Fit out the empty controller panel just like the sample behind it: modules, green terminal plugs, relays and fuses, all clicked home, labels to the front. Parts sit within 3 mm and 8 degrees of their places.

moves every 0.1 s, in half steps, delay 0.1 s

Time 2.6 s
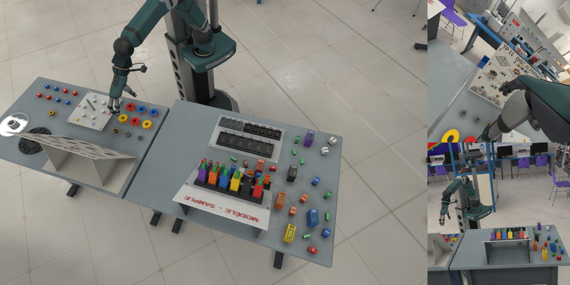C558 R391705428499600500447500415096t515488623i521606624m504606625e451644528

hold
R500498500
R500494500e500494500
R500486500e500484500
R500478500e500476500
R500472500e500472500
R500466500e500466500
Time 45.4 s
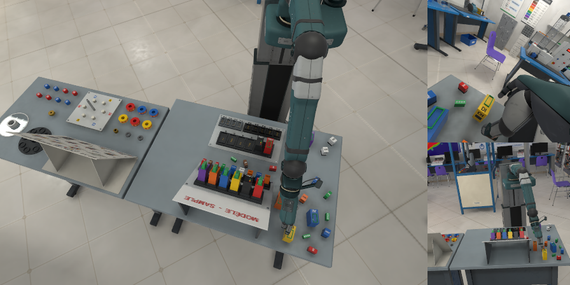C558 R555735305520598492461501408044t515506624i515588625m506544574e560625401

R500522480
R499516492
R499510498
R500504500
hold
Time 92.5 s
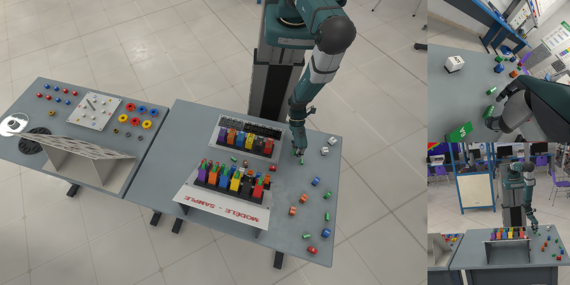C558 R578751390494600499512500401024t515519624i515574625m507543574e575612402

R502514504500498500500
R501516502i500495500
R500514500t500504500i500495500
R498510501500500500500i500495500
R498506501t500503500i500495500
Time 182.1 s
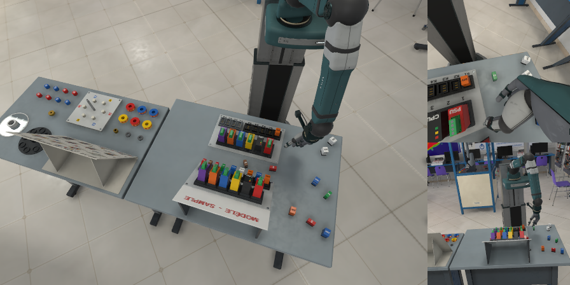C558 R570735384440580504578557527024t515519624i516574625m507543574e577596406

R516496409467570504500
R516498409467570500500
R516498409467570495500
R516498409467570491500
R516500409467570486500
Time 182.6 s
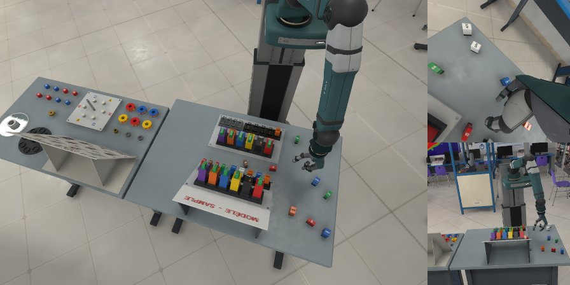C558 R575734361446583518572556459024t515519624i516574625m507543574e577598405

R515500412468568484500
R515500412467568480500
R514502415467568475500
R513504417468566473500
R514506419468562468500
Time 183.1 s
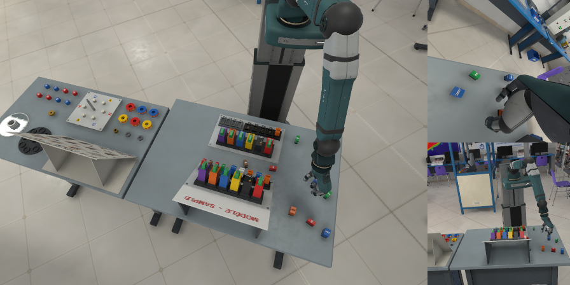C558 R580734338475595518537527411024t515519624i516574625m507543574e576603403

R513508422468562464500
R513510426467560460500
R512512429468558458500
R511516433469554455500
R509520439470552452500
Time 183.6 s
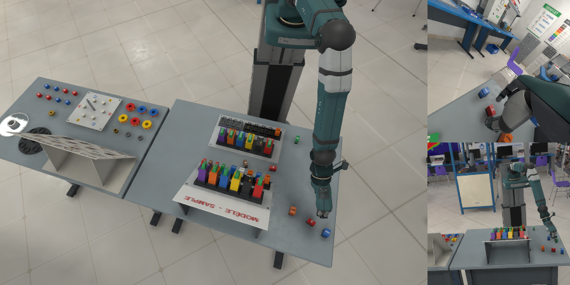C558 R586736316514599494487496401024t515519624i516574625m507543574e575614401

R508524450470546452500
R508526459474538457500
R508528470479528463500
R505530478483520473500
R504530485
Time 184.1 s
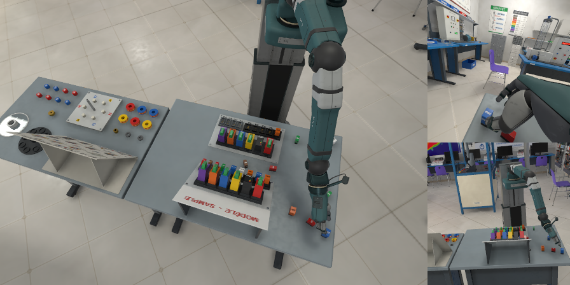C558 R590742303543583464451488414024t515519624i516574625m507543574e576631401

R504526489496502495500
R504518494
R501512497500500500500
hold
hold
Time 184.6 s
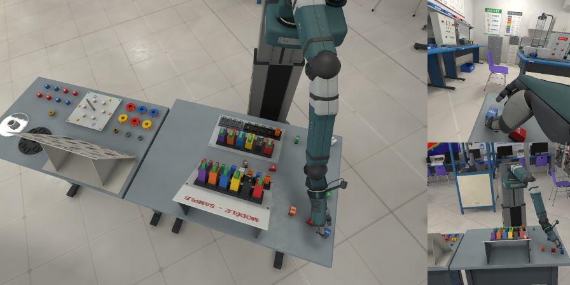C558 R591747301545580461448488415024t515519624i516574625m507543574e576641402

hold
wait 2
R502510499t500504500i500495500
R502518499499500498500
R504524498t500504500i500495500
R505520496t500503500i500495500
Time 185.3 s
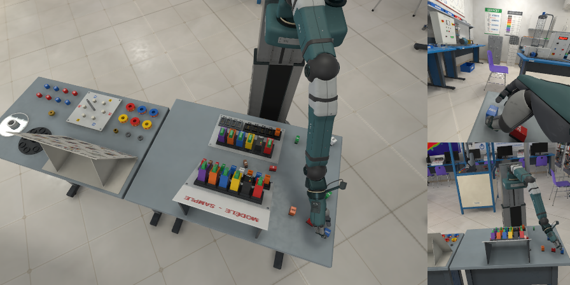C558 R591749301546580461448488415020t515522624i516570625m507543574e576644402

R504516498t500503500i500495500
R502508499t500503500i500495500
Rt500503500i500495500
Rt499500500i500499499
R500502500t500504499i500495498m500500499
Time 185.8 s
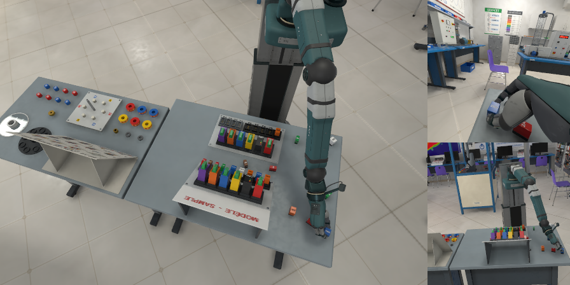C558 R592752300546580461448488415013t516525624i516565626m507543574e576648404

R499504498501498502500m500500497
R501502497506490513500t500505499
R503500497513482525500m500500497
R503500497516476530500m500500497
R503500497514474531500m500500497
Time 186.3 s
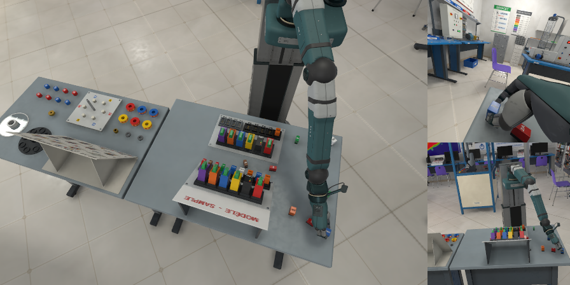C558 R592752300539587469457487410013t516526624i515564625m507543570e576648404

R503502497512472532500
R505502496510470533500t498504499m500501498
R505502498508470532500
R505502498505470531500
R504502500504470529500
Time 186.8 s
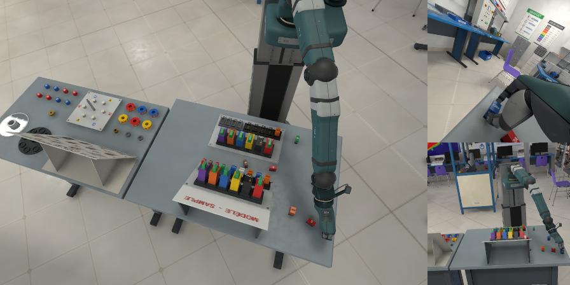C558 R592752300518597485486487402013t516526624i515564625m507544567e577649404

R504504500502468530500
R504504500498468529500
R504504500497468528500
R504504500497474523500
R503504501497480517500
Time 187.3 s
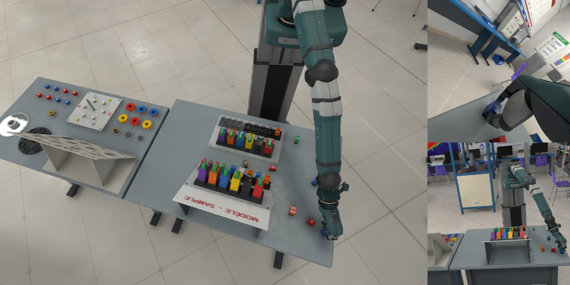C558 R593753300494599487519488403013t515526624i515564625m507544567e579651405

R503504501498490510500
hold
hold
hold
R495488504t501509498i502490498
